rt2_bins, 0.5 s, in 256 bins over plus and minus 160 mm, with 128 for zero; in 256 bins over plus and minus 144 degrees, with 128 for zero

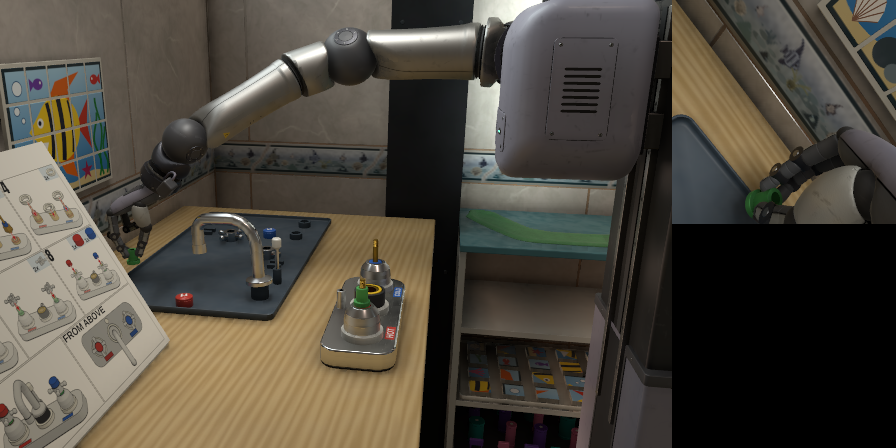R 688 -35 60, 0 0 -100, 100 5 0, 7, tips 13 28 104, 20 47 106, 6 49 105, -8 35 48. Base. Camera 220 858 396, 14 -95 -29, -99 -15 1

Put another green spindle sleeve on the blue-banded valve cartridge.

0 126 128 130 128 128 128 255 128 128 128 128 128 128 128 128 128 128 128 128 67 102 139
